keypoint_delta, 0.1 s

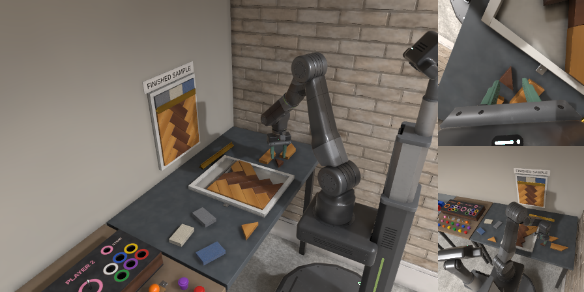R 257 888 1455, 0 100 -1, -99 0 -10, 49. Base. Camera 946, -2 49 87, 100 5 0

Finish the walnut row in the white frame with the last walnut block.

R514509505501499500501500500 B500500500
